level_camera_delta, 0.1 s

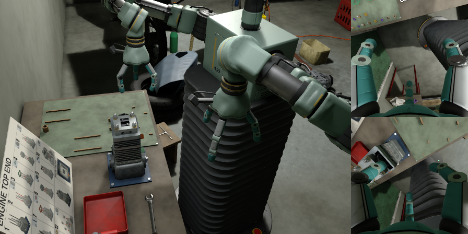R -117 680 1011, 0 100 -9, 77 6 63, 100, tips 0 -62 147, 47 28 146, -50 29 147. L 146 585 640, 0 100 0, -51 0 86, 142, tips 0 82 147, 71 -41 147, -71 -41 147. Base. Camera 971, 2 63 77, 100 -3 0

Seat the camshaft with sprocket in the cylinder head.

R493506492495498500482t500508500i490494500m510494500 L500500500 B500500500
